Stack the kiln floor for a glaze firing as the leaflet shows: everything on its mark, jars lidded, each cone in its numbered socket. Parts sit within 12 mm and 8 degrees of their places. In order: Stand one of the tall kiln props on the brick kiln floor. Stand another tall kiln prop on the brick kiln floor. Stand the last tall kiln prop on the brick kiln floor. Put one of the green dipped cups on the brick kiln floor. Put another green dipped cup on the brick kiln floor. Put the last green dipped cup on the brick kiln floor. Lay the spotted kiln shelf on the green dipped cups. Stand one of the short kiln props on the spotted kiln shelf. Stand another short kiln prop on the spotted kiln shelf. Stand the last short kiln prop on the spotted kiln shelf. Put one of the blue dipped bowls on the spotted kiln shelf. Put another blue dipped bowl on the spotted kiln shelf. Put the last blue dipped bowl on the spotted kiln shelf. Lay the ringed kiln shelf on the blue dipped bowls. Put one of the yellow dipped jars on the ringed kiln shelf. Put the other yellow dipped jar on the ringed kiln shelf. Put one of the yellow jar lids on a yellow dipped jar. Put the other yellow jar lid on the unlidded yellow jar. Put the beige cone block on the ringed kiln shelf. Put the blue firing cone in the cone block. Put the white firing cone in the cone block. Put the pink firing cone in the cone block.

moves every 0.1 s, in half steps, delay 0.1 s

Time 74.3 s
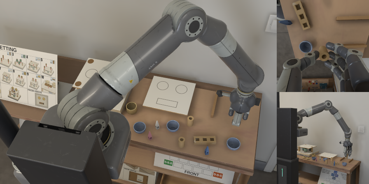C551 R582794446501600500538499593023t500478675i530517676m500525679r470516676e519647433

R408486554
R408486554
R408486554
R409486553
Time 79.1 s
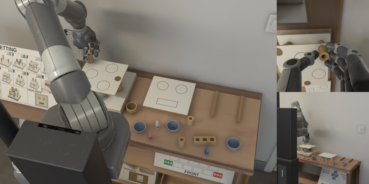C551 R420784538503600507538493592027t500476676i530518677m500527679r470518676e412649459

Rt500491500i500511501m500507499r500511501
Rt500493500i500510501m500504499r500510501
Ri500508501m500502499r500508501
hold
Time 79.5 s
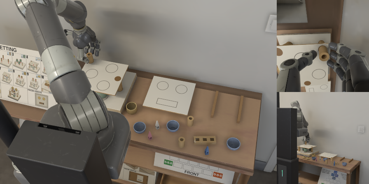C551 R420784538503600507538493592040t500468676i530528677m500532678r470528677e412649459

R500496500t500497500i500504501m500501500r500504501
R500480500
R502460499
R509440493500502500500
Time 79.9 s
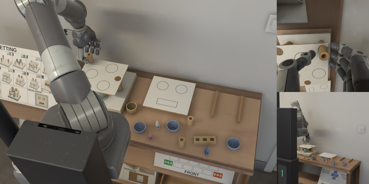C551 R420781538503600507537493592043t500465676i530532678m500532678r470532678e412646458

R522432483497508500500r500501500
R550446466497518500500
R573470451496526498500
R587494442496530498500
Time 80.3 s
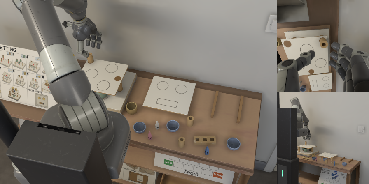C551 R428769532503600506546493588044t500465676i530532678m500533678r470533678e415636452

R587510440496530498500
R587520440496530498500e517490499
R587524440496530498500
R586524441496530498500
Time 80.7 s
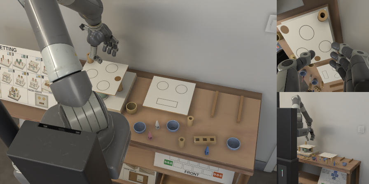C551 R447771519505600503565494576044t500465676i530532678m500533678r470533678e420632452

R587524442496530498500
R587526442496530498500
R586526441496530498500
R586524441497530500500
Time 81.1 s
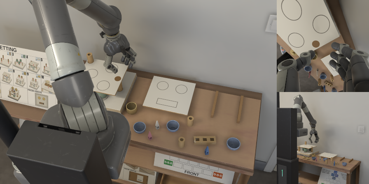C551 R467777506507600498581495558044t500465676i530532678m500533678r470533678e428632455

R586524441496530501500
R587524440496530501500
R586526441497530500500e545516518
R586526441497530500500e548520519
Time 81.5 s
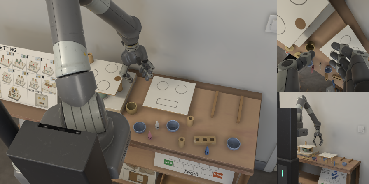C551 R486782493505600494592497538044t500465676i530532678m500533678r470533678e439635459

R586524441496530501500e558520519
R586524441496530501500e564520516
R587526442497530500500
R586524441497530500500
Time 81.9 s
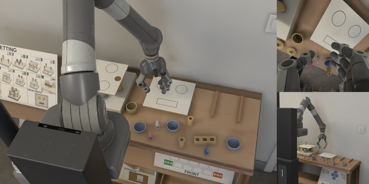C551 R505788480503600491599499516044t500465676i530532678m500533678r470533678e454639463

R586524441496530501500
R587526442496530501500
R587526442498528501500
R578526447498526501500
